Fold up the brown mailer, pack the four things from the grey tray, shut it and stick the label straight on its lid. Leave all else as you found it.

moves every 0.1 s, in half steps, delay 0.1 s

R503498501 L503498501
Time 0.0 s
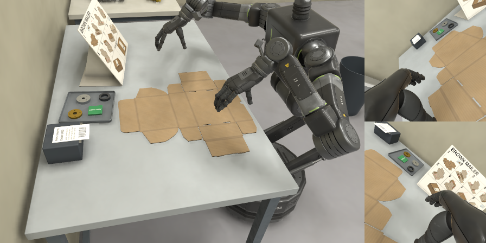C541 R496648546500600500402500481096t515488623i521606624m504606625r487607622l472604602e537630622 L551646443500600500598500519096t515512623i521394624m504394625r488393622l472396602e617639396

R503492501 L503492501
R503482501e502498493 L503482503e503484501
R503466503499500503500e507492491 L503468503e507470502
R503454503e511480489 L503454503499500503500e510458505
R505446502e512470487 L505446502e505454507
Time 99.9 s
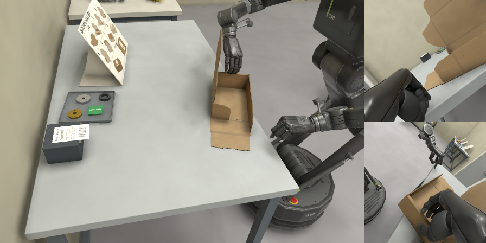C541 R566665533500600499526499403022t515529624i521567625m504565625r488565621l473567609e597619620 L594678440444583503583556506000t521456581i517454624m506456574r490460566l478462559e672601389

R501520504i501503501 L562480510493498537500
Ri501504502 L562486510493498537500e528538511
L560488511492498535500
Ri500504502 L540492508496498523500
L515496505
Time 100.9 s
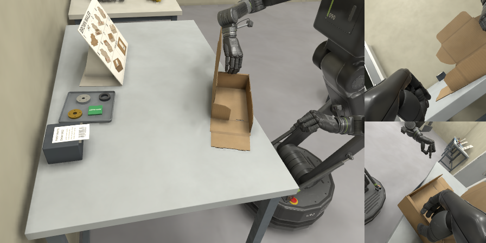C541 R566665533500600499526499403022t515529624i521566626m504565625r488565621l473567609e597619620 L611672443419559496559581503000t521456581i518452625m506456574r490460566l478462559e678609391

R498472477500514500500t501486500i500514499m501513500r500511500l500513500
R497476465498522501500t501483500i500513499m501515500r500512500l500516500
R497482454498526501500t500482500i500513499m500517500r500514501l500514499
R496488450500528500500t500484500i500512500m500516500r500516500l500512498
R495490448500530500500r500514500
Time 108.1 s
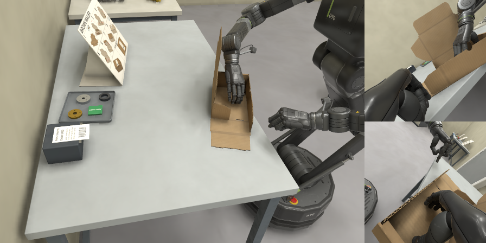C541 R568684510499600499522500402075t515503625i521593625m504593625r487594621l472595607e594629601 L591675450452584525583553484000t521456581i518452625m506456574r490460566l478462559e695616395

L442500512504514483500
L435496510501510487500
Rt500497500 L432496513499508487500
L430492514498506488500
L434494524497506486500
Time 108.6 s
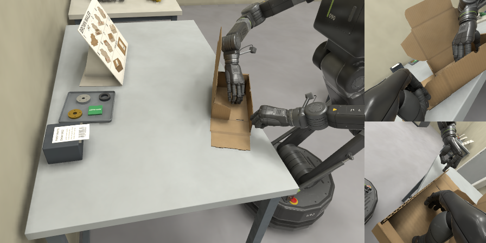C541 R568684510500600500522500402075t515503625i521593625m505592625r487594621l472595607e594629601 L577676453467589531588542476000t521456581i518452625m506456574r490460566l478462559e673610392

L440492532494506485500
L448492544494508485500
L458492553494508485500i499498501
L469494559493508483500
L482494563493506483500
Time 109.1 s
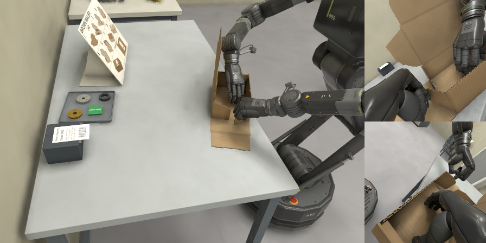C541 R567684510500600500522500402075t515503625i521593625m505592625r487594621l472595607e594629601 L565675463480593530590529469000t521456581i517454624m506456574r490460566l478462559e648598395

L498494565493506483500
L514496563493506483500
R502520510497500499500 L527494558491506482500
L537496552489504483500i500501500
L550496545487502484500i499500500e462454530
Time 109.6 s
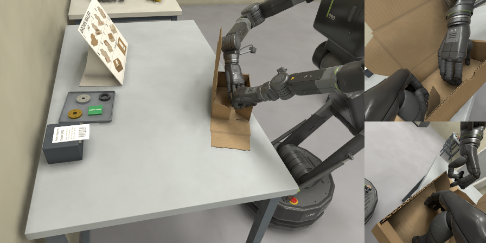C541 R567684509499600500522500402075t515503625i521593625m505592625r487594621l472595607e594629601 L567674477495597524592514463000t520456580i517452625m506456574r490460566l478462559e631587404

L549498532488502485500t501500500i500501500
L530498516
L503492501499500498500
L473470487506500504500
L453450469508498510500
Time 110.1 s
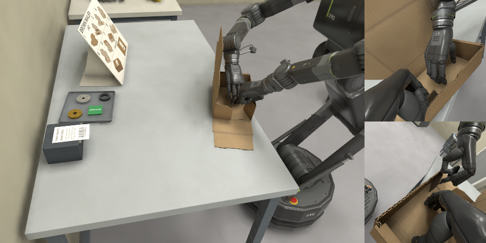C541 R568684510499600500521500402076t516503625i521593625m505593625r487594621l472595607e594629601 L574672481502598519592505461000t521456580i517452625m506456574r490460566l478462559e626579409

L451444451505496513500
L464454435504492516500
L483466419504486520500
L500478406504480526500
L508484398502476532500
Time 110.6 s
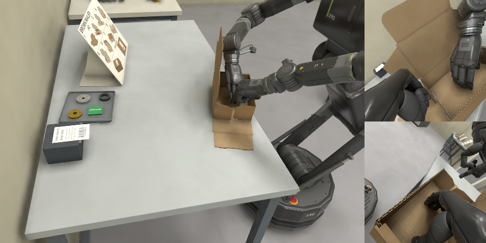C541 R567684510500600499521500402076t516503625i521593625m505593625r487594621l472595607e594629601 L565661466488597523593519468000t521456580i517452624m506456574r490460566l478462559e636576401

L508488411501480530500
L505492447500488517500e562534478
Le519510495
hold
L497502503
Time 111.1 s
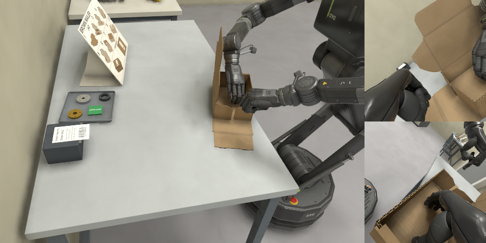C541 R568684510499600499521499402076t515502625i521593625m504592625r487594621l472595607e594629602 L566659451470593521592534479000t521456580i517452624m506456574r490460566l478462559e656587391

L496500500500498500500
L474514489500488496500
L446530476503474490500
L425542467504466488500e437510527
L420544465504464488500
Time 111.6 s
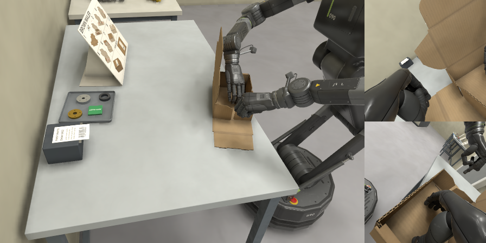C541 R568684510499600499521500402076t515502625i521593625m504592625r487594621l472595607e594629602 L560663448471594519595531490000t521456580i517452624m506456574r490460566l478462559e652588392

L419546469501470491500
L420548477500478494500
L425550489500486496500
L431548495
L452546497
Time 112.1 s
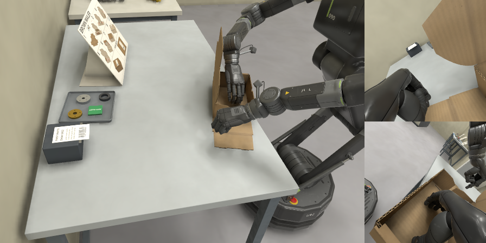C541 R568684510499600499521500402076t515502625i521593625m505592625r487594621l472595607e594629602 L540675441475595516597524510000t521456580i517452624m506456574r490460566l478462559e636594402

R501518508 L472542500498500501500
R501508508 L490536502
R502496510 L501532502
R501492508 L514522499
L528508495498496501500e521510488
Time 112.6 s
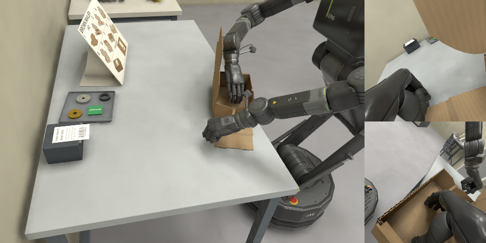C541 R567684511500600500521500402077t515501625i521593625m504594625r487594621l472595607e594629602 L535685441475596515597524510000t521456580i517452624m506456574r490460566l478462559e631602408

L542502492500492500500e529504480
L548502492500490500500e532504477
Rt500499500 L554502490500486500500
L560502489500482500500
L567502489499482498500
